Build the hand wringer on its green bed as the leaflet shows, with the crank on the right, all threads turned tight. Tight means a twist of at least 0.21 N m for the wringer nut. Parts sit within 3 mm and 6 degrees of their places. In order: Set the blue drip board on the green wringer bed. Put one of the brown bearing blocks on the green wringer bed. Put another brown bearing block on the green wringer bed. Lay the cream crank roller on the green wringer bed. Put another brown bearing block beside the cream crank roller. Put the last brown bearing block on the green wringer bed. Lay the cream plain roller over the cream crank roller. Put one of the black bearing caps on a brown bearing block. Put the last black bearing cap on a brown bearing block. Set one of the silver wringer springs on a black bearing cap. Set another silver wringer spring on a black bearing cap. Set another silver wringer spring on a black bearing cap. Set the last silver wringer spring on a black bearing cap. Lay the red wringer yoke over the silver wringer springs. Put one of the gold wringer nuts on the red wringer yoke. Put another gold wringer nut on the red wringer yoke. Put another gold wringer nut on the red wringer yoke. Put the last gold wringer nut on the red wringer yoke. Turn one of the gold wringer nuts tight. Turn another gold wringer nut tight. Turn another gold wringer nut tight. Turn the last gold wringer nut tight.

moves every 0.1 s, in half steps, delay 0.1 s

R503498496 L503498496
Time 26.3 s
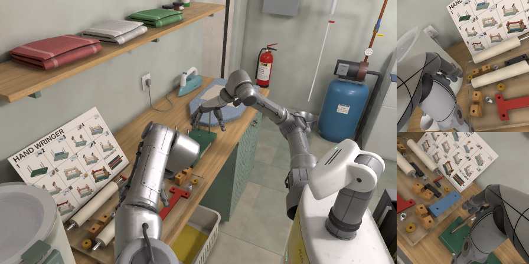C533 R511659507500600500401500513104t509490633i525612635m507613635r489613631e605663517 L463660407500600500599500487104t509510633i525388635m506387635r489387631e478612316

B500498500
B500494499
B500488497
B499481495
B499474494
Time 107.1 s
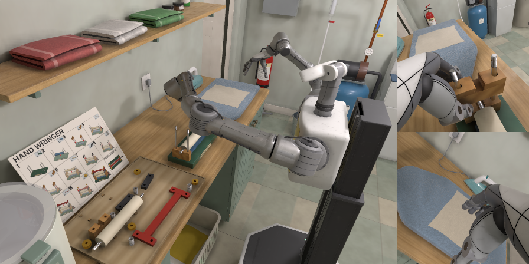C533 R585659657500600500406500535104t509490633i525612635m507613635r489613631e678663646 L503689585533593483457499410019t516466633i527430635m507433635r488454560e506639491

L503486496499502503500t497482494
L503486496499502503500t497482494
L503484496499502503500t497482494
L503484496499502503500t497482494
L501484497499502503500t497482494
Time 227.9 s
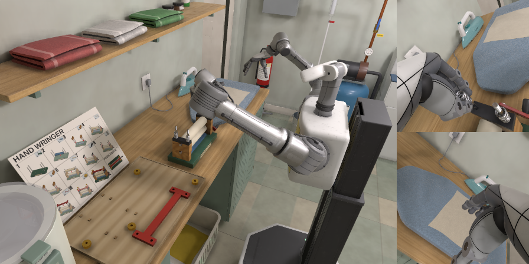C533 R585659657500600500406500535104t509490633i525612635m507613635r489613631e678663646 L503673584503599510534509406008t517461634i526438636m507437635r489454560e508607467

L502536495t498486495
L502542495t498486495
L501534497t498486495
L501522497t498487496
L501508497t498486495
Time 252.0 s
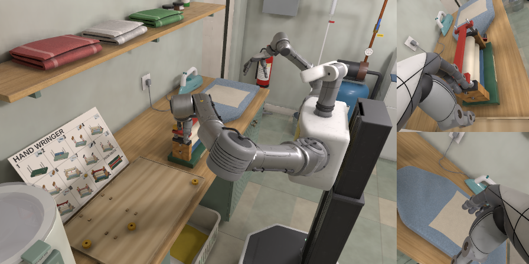C533 R585659657500600500406500535104t509490633i525612635m507613635r489613631e678663646 L490670503499600501497501400042t514479634i526420636m507421636r489457570e522612397

L535582434497536499500
L530588446499532498500
L523586458499528498500
L516572474499522498500e490524498
L509550486500514500500e489512506
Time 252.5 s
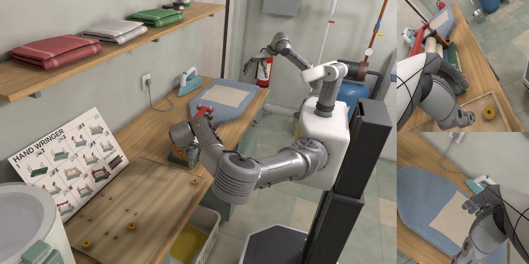C533 R585659657500600500406500535104t509490633i525612635m507613635r489613631e678663646 L498692488500600500468500405042t514479634i526420636m507421636r489457571e524622388

L503524494e492506506
L503508496
hold
L502498499
hold
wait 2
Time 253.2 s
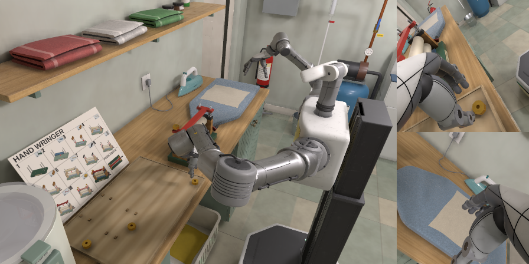C533 R584659657500600500406500535104t509490633i525612635m507613635r489613631e678663646 L499699486500600500462500407042t514479634i526420636m507421636r489457571e523624389

L502498499
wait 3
L501518497
L501538497499502498500
L501554497
L499556498
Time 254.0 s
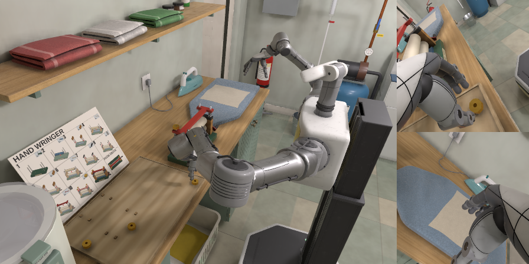C533 R585659657500600500406500535104t509490633i525612635m507613635r489613631e678663646 L499704486501600500461500408042t514479634i526420636m507421636r489457571e522626389

L502548499
L504534498
L504518498
hold
hold
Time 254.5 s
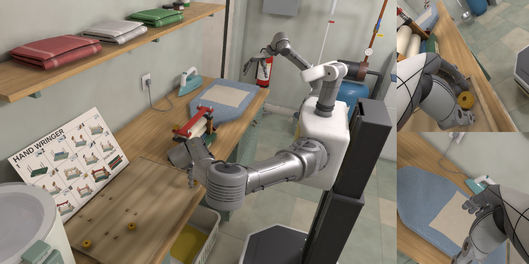C533 R585659657500600500406500535104t509490633i525612635m507613635r489613631e678663646 L499713487501600500461500408042t514479634i526420636m507421636r489457571e519630391

hold
Lt501496500i500504500m500504500
Lt501493500i500508500m500508500
Lt502490500i500511500m500510500
Lt502489500i500511500m500511500
Lt502490500i500506499m500506499
Lt500501500i499504500m500501500
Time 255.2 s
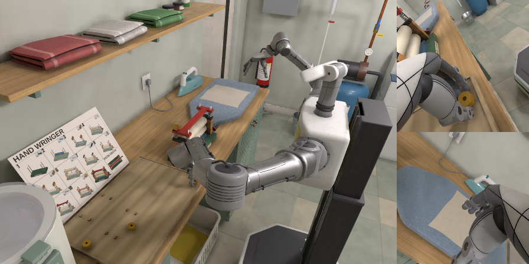C533 R585659657500600500406500535104t509490633i525612635m507613635r489613631e678663646 L499713487501600500461500408023t515470634i526430636m507431636r489457571e519630391

Lt500494498i499504499m500504498r500500499
Lt501487496i498507498m500507497r500500497
Lt502481494i498509497m500509496
Lt502482494r500500497
L501488497t502481494i499511497m499510496r500500497
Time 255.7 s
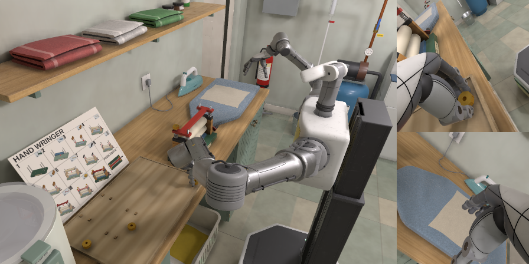C533 R584659657500600500406500535104t509490633i525612635m507613635r489613631e678663646 L499713487501600500461500408020t515469634i525432636m507432635r489457569e519630391

L501472497t501481495r500500497
L503448505501498502500t501482495r500500497e509472500
L506422520500494500500t501481495r500499497
L510410540500490500500t501481494m500509497r500499497
L512412561500488500500t501481494
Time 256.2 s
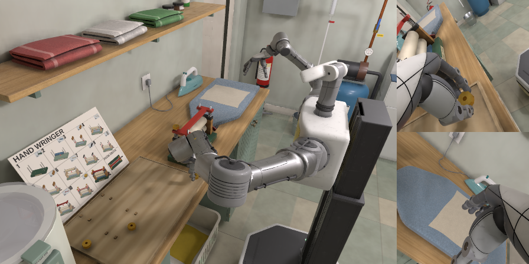C533 R584659657500600500406500535104t509490633i525612635m507613635r489613631e678663646 L499703488500600500463500407019t515469634i526433636m506433635r489457564e521625391

L515422580500486500500t501481494r500499498
L518430590500486500500t501481494e473460560
L520438594500486500500t501481494r500499499e473458569
L520442598502484499500t501481494r500498499e474458575
L519446601502484499500t501481494e475458581
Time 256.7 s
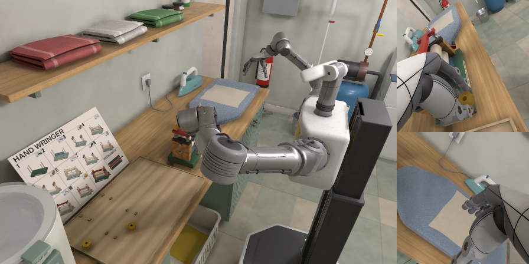C533 R584659657500600500406500535104t509490633i525612635m507613635r489613631e678663646 L503684509500600499474499403019t515469634i526433636m506433636r489455561e516616403

L520450602503484501500t501481494e479458585
L520456602503482501500t501481494e484458590
L521458604503482501500t501481494e488458594
L519460605503484501500t501481494e493458599
L522464606503484501500t501481494
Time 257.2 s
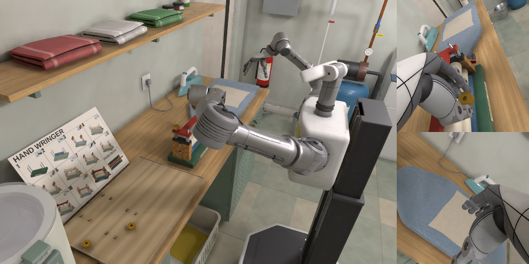C533 R584659657500600500406500535104t509490633i525612635m507613635r489613631e678663646 L508672536501600499489499401019t515468634i526433636m506433636r489453560e512604425

L520468607503484501500t501481494
L521470609501484502500t501481494e507470609
L520474607501486502500t501481494e513474611
L520480607503488501500t501481494e516480609
L515492589503490501500t501481494
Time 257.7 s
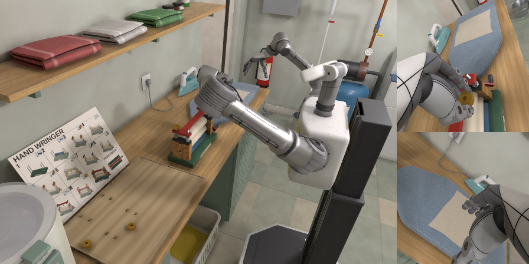C533 R584659657500600500406500535104t509490633i525612635m507613635r489613631e678663646 L514664564501600499503499400019t515468634i526433636m506433636r489453560e513595453

L511506560503492501500t501481494
L504510529t501481494
L500506509t501481494
Lt501481494
Lt501481494
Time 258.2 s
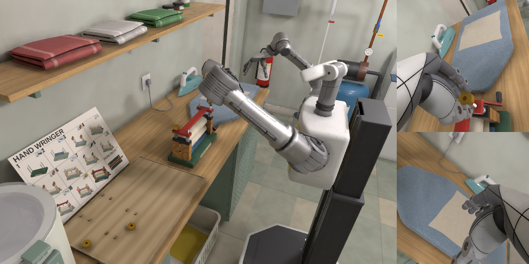C533 R584659657500600500406500535104t509490633i525612635m507613635r489613631e678662646 L516665579501600499509499400019t515468634i526433636m506433636r489453560e516594467

Lt501481494
L501500497t501481494
L499504494503500501500t501481494
L499508494t501481494
L502510495t501481494
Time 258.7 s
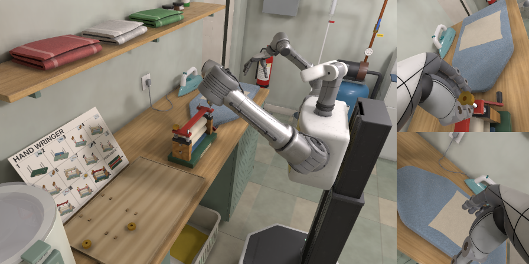C533 R585659657500600500406500535104t509490633i525612635m507613635r489613631e678663646 L516665579501600500508500400019t515468634i526433636m506433636r489453560e515595466

L503510496t501481494
L501510497t501481494
L501510497t501481494
L501510497t501481494
L501510497t501481494
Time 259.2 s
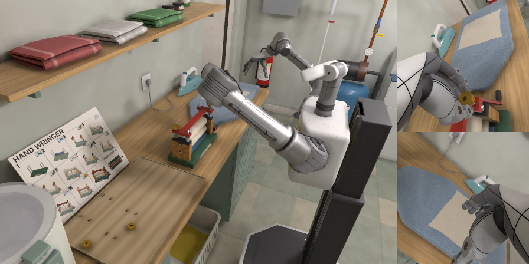C533 R585659657500600500406500535104t509490633i525612635m507613635r489613631e678663646 L516668578501600501509501400019t515468634i526433636m506433636r489453560e515596467

L501510497t501481494
L501506497t500484495i498509497m500507497
L501502497t500487496i498508497m500506497
Lt500485496i498509497
Lt500485496i498508497m500506498
Lt500483496i498509498
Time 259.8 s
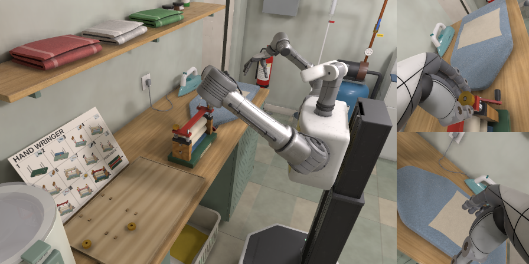C533 R585659657500600500406500535104t509490633i525612635m507613635r489613631e678663646 L516670578501600501508501400020t515469634i526433636m507433636r489453560e514596467

Lt500491498i499505499m500503499
Lt500501500i500501500m500500499
Li500500499
Lt500501500i500499500m500499500
L501488497i500499500e505494504
L503468496t500501500i500499500m500498500e509488500
L496452480500502500500t499504500i500495500m500495500e505490479
L480446449500504500500t499508500i500490499m500490500r500502505e495496448
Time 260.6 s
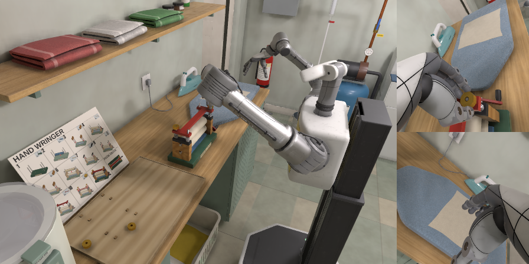C533 R584659657500600500406500535104t509490633i525612635m507613635r489613631e678663646 L516668579501600501509501400024t515471634i526431636m507432635r489453560e515595467

L464454419500506500500i500490500m500490500r500503507e487504423
L455472402500506500500r500503507e484514409
L454488395500508500500t500501500i500498500r500501506e485524406
L453498394497508499500e487530407
L454502395497508499500r500500503e491532410
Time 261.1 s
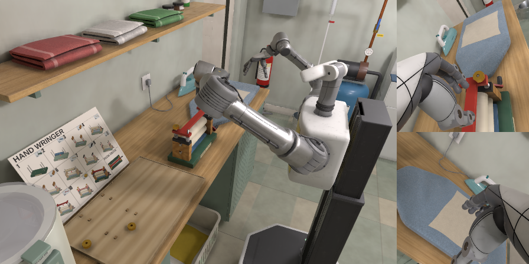C533 R584659657500600500406500535104t509490633i525612635m507613635r489613631e678663646 L507659560500600502504501400042t514479634i526420636m507420635r489457568e513596446

L453508394497508499500e495536412
L453510394500510500500e498538415
L453512394500510500500e503538419
L453512394497510499500e507536424
L453514394497510499500e508538430
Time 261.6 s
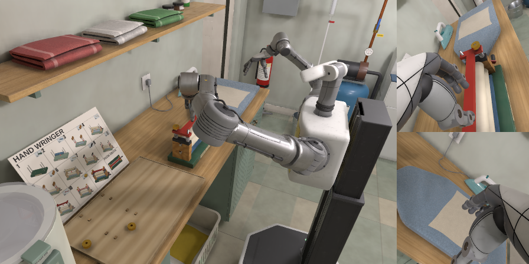C533 R585659657500600500406500535104t509490633i525612635m507613635r489613631e678663646 L494661533500600502496502400042t514478634i526420635m507420635r489457571e512605422

L454516395497510499500e511536435
L453518394497510499500e513534439
L453518394500510500500e516532444
L453520394500510500500e517528450
L453522394497510499500
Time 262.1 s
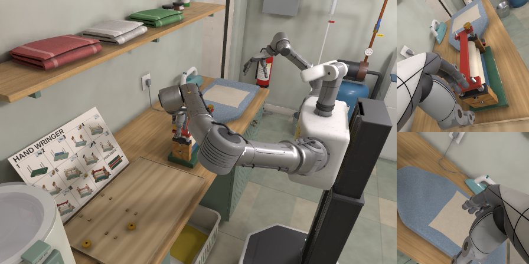C533 R585659657500600500406500535104t509490633i525612635m507613635r489613631e678663645 L482665507500600501487501401042t514478634i526420635m507420635r489457571e516614404

L452522396497510499500
L452524396498510501500
L453526398498510501500e511522474
L455528397498510501500e508518480
L455528397497510499500e503520485
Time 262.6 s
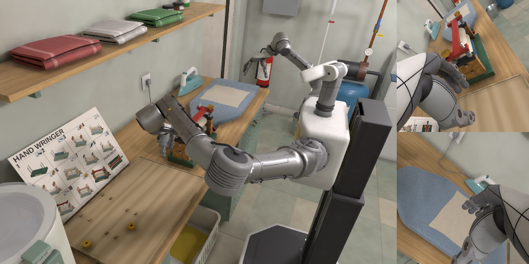C533 R584659657500600500406500535104t509490633i525612635m507613635r489613631e678663646 L469671481500600501478501402042t514478634i526420635m507420635r489457571e520621394

L455530397497508499500e499522489
L453532398498508501500e496524493
L454534400498508501500e493522499
L455536402498510501500e487524505
L456540403498508501500e482524509
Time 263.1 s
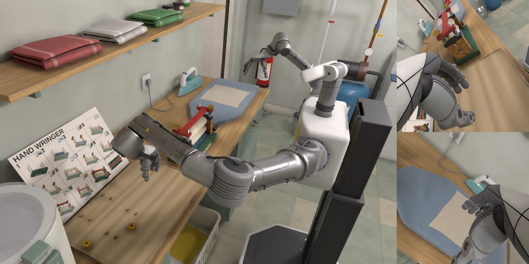C533 R584659657500600500406500535104t509490633i525612635m507613635r489613631e678663646 L456679455500600501470501405042t514478634i526420635m507420635r489457571e521626390

L458544402498508501500e478526514
L460550406497508499500
L462558414497506499500
L469558433498506501500
L482550457
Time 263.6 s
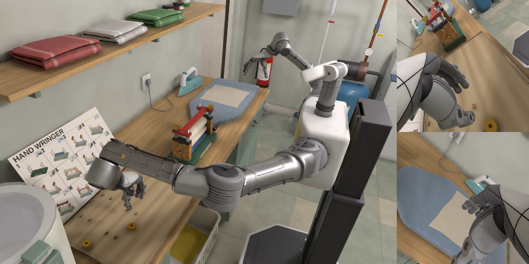C533 R584659657500600500406500535104t509490633i525612635m507613635r489613631e678663645 L445691432500600501464501407042t514478634i526420635m507420635r489457571e516634393

L494534480
L499516494
hold
hold
hold
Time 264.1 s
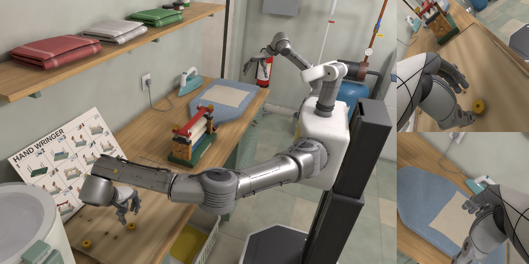C533 R585659657500600500406500535104t509490633i525612635m507613635r489613631e678663645 L442699426500600501462501408042t514478634i526420635m507420635r489457571e514638395

L503516501
L503534501497502499500
L503550501e490516512
L503554501
L502546499
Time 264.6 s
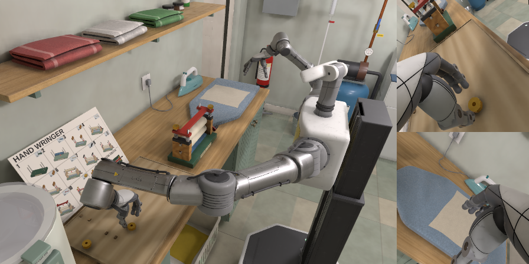C533 R584659657500600500406500535104t509490633i525612635m507613635r489613631e678663646 L442705426500600499461499408042t514478634i526420635m507420635r489457571e513640396

L504534498
L502516499
hold
hold
hold
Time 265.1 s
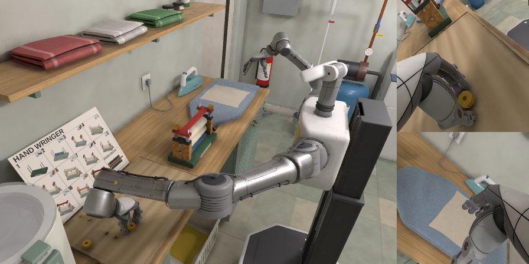C533 R584659657500600500406500535104t509490633i525612635m507613635r489613631e678663645 L442713426500600499461499408042t514478634i526420635m507420635r489457571e512643396

Lt501496500i500504500m500503500
Lt501493500i500507500m500507500
Lt502490500i500510500m500510500
Lt502489500i500511500m500511500
Lt501495500i500505500m500504500
Lt500496498i499502499m500501499r500500499
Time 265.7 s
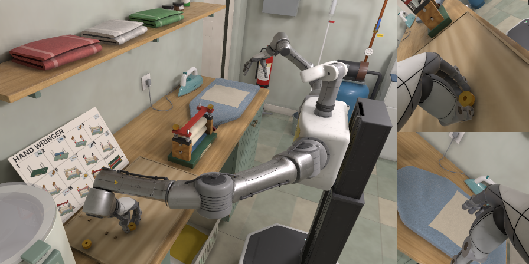C533 R584659657500600500406500535104t509490633i525612635m507613635r489613631e678663645 L442713426500600499461499408023t515469634i526430636m507430635r489457571e512643396

Lt501489496i498504498m499503497r500500497
Lt501482494i498507497m499507496
L502490499t501484495i499508497m500507497r500500497
L503474501t501485496i499510497m500507498r500500497
L505448506t501485496r500500497
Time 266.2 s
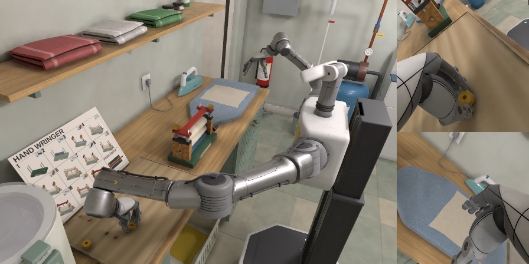C533 R584659657500600500406500535104t509490633i525612635m507613635r489613631e678663646 L442713426500600499461499408020t516467633i525430635m506431634r489457568e512643396

L510424515500496500500t500485496r500500497
L515412533500494500500t500490498i499506499m500504499r500499497e514456493
L522412554500494500500t500489497r500499497e517452493
L529420573502494499500t500487496i499507498m500505498r500499497
L532430583502492499500t500485495i499509497m500506497
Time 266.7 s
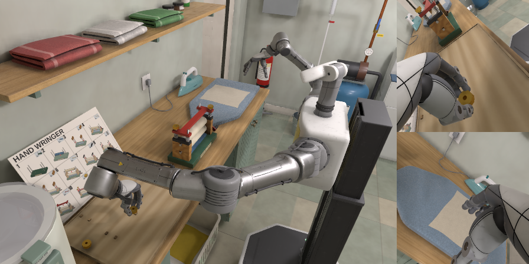C533 R585659657500600500406500535104t509490633i525612635m507613635r489613631e678663646 L445695433500600499464499407020t516467634i526430635m507431635r489456563e516634393

L535440588502492499500t500484495m500507497r500499498
L535446592500492500500t500484495i498510497
L536450594502492499500t500484495r500498499e503472510
L537454596503492501500t500484495e498472514
L538460598503492501500t500484495e495478516
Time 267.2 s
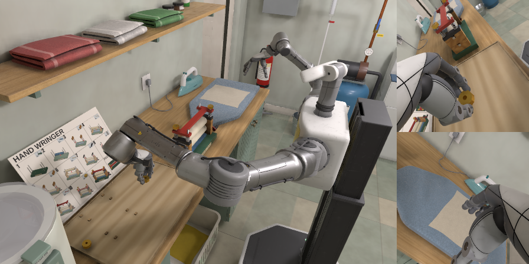C533 R584659657500600500406500535104t509490633i525612635m507613635r489613631e678663646 L454680456500600499471499404020t516467634i526431635m507432634r489454560e519626393

L539462599502490499500t500484495e491480521
L539464599502490499500t500484495e489478526
L539468599502492499500t500484495e487478532
L540470601503492501500t500484495e485480535
L540472601501490502500t500484495e482480539
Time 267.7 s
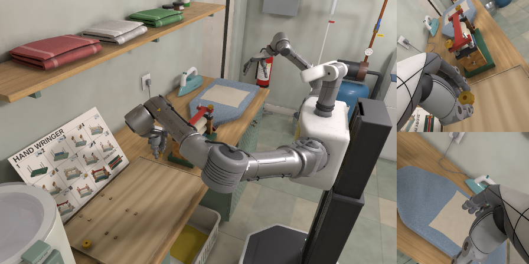C533 R584659657500600500406500535104t509490633i525612635m507613635r489613631e678663645 L463670481501600499479499402020t516467634i525431635m507432634r489453560e517620398

L540474601500490500500t500484495e482478543
L539474599502490499500t499484495e481476550
L540478601503490501500t499484495m500507498e481476555
L540478601503490501500t499484495e481474559
L538480602503492501500t499484495e482472566
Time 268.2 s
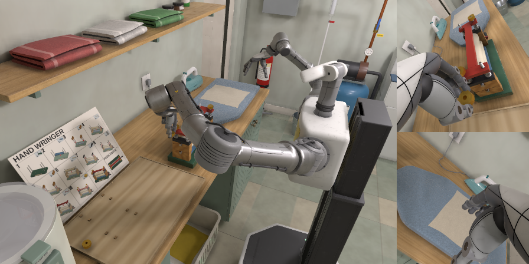C533 R584659657500600500406500535104t509490633i525612635m507613635r489613631e678663646 L474664508501600499487499401019t516467634i525431635m507432634r489453560e513613410

L540482601501492502500t499484495
L540484603501490502500t499484495m499506498
L538484602503490501500t499484495e489474578
L538486602503492501500t499484495e492474583
L539488604503492501500t499484495e495474589
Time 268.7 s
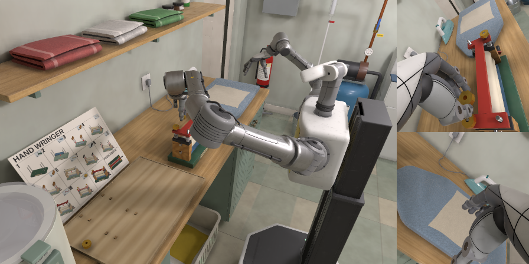C533 R585659657500600500406500535104t509490633i525612635m507613635r489613631e678663646 L484660535501600499496499400019t516467634i525431635m507432635r489453560e510606428

L540492603500490500500t499484495e499476593
L540494603501492502500t498484495e503478596
L538496602503492501500t498484495e507482596
L538500602503492501500t498484495e511486598
L537508600501492502500t498484495e512494600
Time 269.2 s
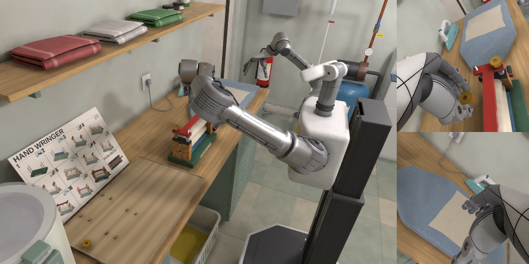C533 R585659657500600500406500535104t509490633i525612635m507613635r489613631e678663646 L494658562501600499503499400019t516467634i525431635m506432635r489453560e511599452

L536514599501494502500t498484495e515500598
L529524577503494501500t498484495e513504581
L518530547t498484495
L508524519t498484495
L501514502t497484495
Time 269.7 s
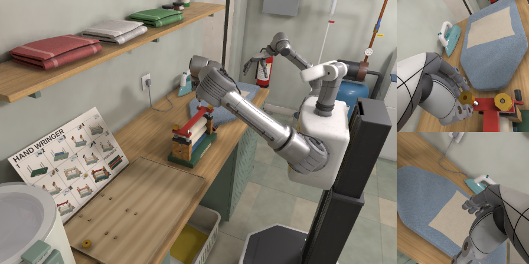C533 R585659658500600500406500535104t509490633i525612635m507613635r489613631e677663646 L503663584501600499508499400019t516467634i525431635m506432635r489453560e514599472

Lt497489497i500507498m500503499
Lt496489497
Lt496489497
L501498497t496489497
L498502496t496489497
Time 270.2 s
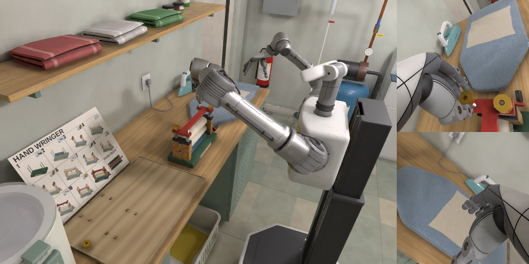C533 R585659657500600500406500535104t509490633i525612635m507613635r489613631e678663646 L503665585501600499508499400020t516467634i527431635m506432635r489453560e514599473

L497506495t496489497
L500508496t496489497
L500510496t496489497
L501510497t496489497
L501510497t496489497
